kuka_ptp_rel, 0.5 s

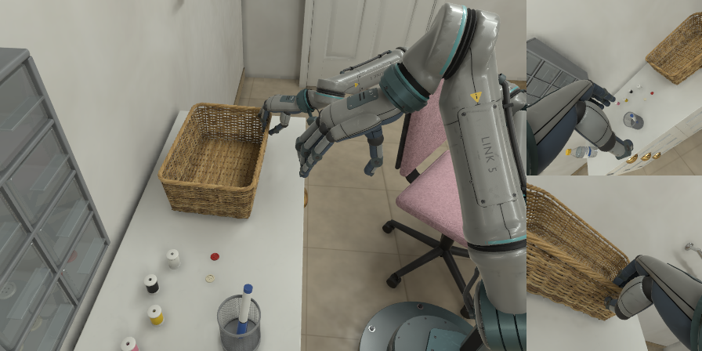R joints 110 24 70 83 41 56 -124, 709 1 910, 35 6 -94, 92 16 35, 7, tips 14 33 122, 21 54 120, 5 56 123, -13 60 120, -27 67 108. L joints 161 69 77 95 -26 -153 99, 396 387 1202, -1 8 -100, -94 -33 -1, 79, tips 15 0 122, 21 -94 122, 4 -95 123, -12 -95 120, -28 -94 102. Torso joints 656. Camera 290 828 1586, 34 -65 -68, -89 -46 0

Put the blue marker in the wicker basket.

R: PTP_REL {A1 0.10, A2 0.04, A3 0.00, A4 0.07, A5 0.07, A6 0.03, A7 -0.03}
R: GRIP(78.6)
R: SET_thumb({thumb_x 0.8, thumb_y -38.6, thumb_z 0.5})
R: SET_index({index_x 0.2, index_y 44.7, index_z -0.1})
R: SET_middle({middle_x -0.1, middle_y 39.8, middle_z 0.1})
R: SET_ring({ring_x -0.1, ring_y 39.9, ring_z 0.3})
R: SET_little({little_x -1.0, little_y 29.8, little_z -7.1})
L: PTP_REL {A1 -14.28, A2 7.82, A3 4.04, A4 13.05, A5 -25.74, A6 13.74, A7 -22.03}
L: GRIP(48.1)
L: SET_thumb({thumb_x 0.1, thumb_y -13.8, thumb_z 0.2})
L: SET_index({index_x -0.1, index_y 13.0, index_z 0.5})
L: SET_middle({middle_x 0.1, middle_y 13.0, middle_z 0.1})
L: SET_ring({ring_x 0.1, ring_y 12.5, ring_z 0.4})
L: SET_little({little_x 0.2, little_y 13.4, little_z 3.6})
